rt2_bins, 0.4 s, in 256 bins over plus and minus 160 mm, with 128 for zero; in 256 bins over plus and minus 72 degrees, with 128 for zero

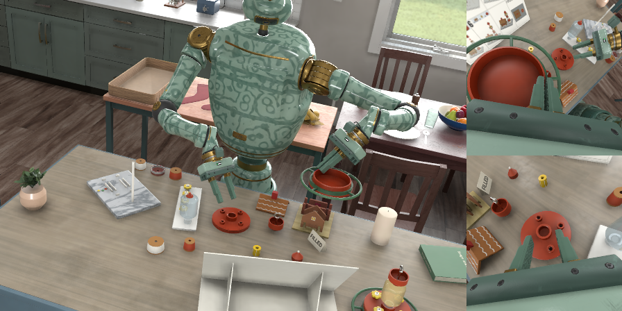R 500 147 891, 32 65 -69, 90 -44 0, 40. L 403 406 1059, 55 -46 -70, -58 -81 8, 4. Base. Camera 1774 768 1855, -78 -38 -50, -49 87 11

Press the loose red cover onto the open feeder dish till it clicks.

0 131 138 120 127 128 128 162 128 128 128 128 128 128 255 128 128 128
